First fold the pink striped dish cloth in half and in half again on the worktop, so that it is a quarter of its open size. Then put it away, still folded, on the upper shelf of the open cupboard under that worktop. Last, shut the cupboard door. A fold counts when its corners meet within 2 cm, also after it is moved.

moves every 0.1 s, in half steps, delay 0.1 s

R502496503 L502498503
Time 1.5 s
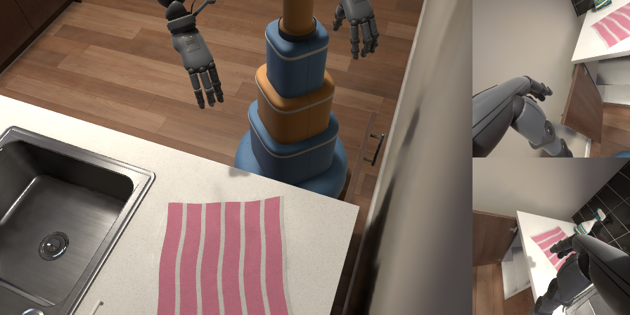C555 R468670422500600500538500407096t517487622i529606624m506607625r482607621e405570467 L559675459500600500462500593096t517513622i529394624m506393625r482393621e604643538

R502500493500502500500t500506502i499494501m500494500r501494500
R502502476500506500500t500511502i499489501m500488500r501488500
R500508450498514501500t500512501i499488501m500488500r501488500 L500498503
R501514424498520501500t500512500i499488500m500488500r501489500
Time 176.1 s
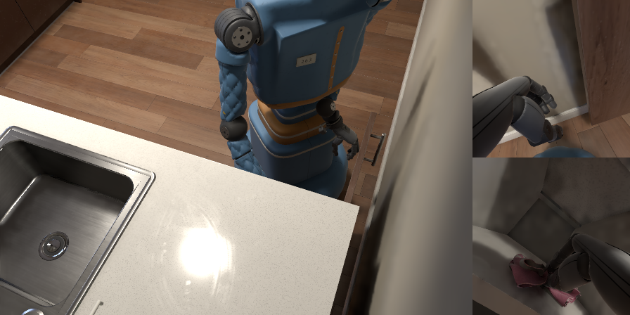C555 R488815353471566431474425440000t516535625i524551625m506550626r487547621e476757456 L579831473489597478404495526032t517478624i526429625m506429625r485428621e584756560

R489498478503500498500
R489500478503500498500
R488500481504500499500
R491498484
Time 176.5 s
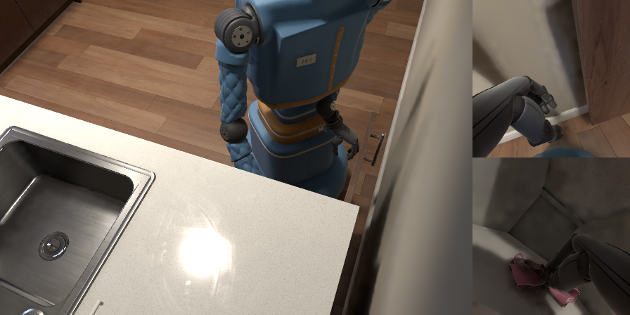C555 R486815348471568433473427437000t516536625i524551625m506550626r487547621e477755451 L579830473489597478404495526032t517478624i526429625m506429625r485428621e584756560

R494500489
R496500495
R500500500502500499500
hold
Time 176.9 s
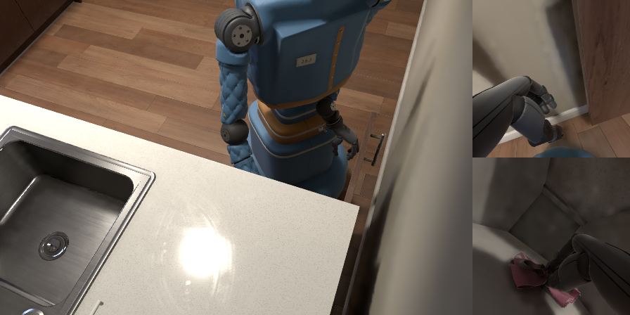C555 R485815346471569434473428437000t516536625i524551625m506550626r487547621e477754450 L579830473489597478404495526032t517478624i526429625m506429625r485428621e584756560

R498500501
R498498501
R500494503498500501500
R500490507497500502500
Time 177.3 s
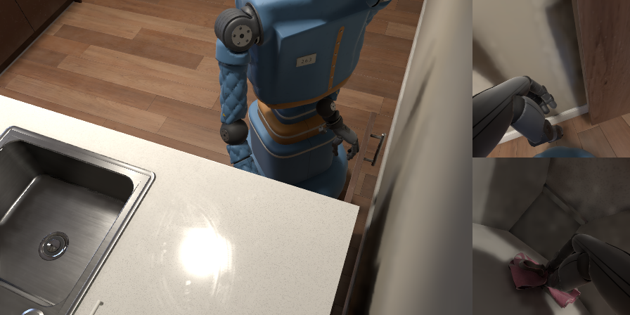C555 R485815346472570434472428436000t516535625i524551625m506550626r487547621e477754450 L579831473489597478404495526032t517478624i526429625m506429625r485428621e584756560

R503482510496500501500
R504478512494500502500
R506482518494500502500
R511490524494500502500
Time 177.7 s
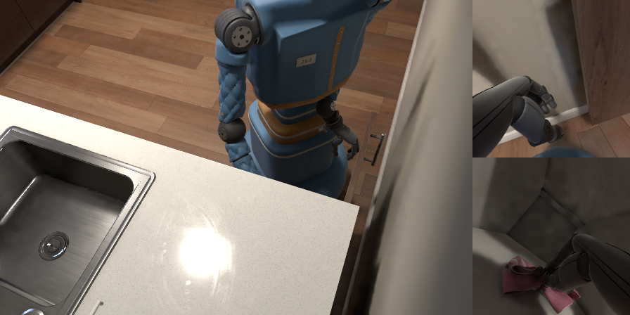C555 R486812348471567432474426439000t516535625i524551625m506550626r487547621e475756454 L579830473489597478404495526032t517478624i526429625m506429625r485428621e584756560

R512496529
R512498529497500502500
R512502529497500502500
R512504526494500502500
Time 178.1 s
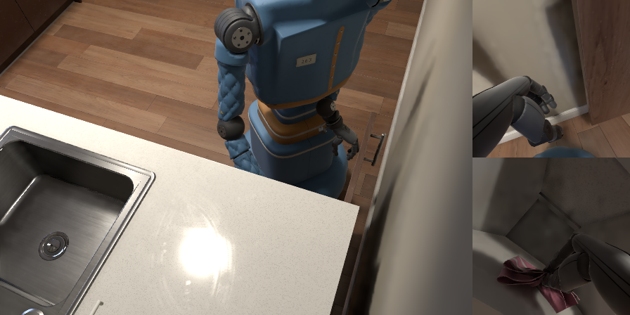C555 R488812354470565430475424441000t516535625i524551625m506550626r487547621e474757458 L579830473489597478404495526032t517478624i526429625m506429625r485428621e584756560

R512506526
R511506524497500502500
R509504518497500502500
R505502514
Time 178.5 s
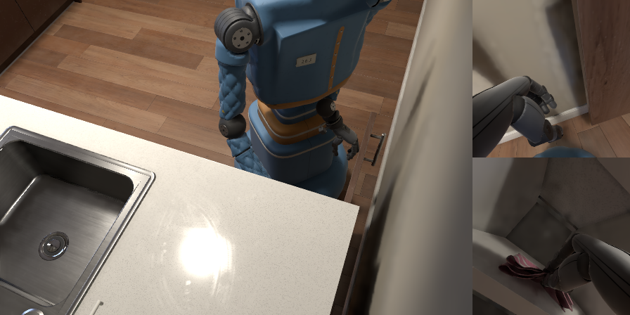C555 R490814359469562428476422443000t516535625i524551625m506550626r487547621e475758460 L579830473489597478404495526032t517478624i526429625m506429625r485428621e584756560

hold
R501498504
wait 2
Rt502516495i500495498m500496497r500502500
Rt501504498i501505500m500506499r499511501
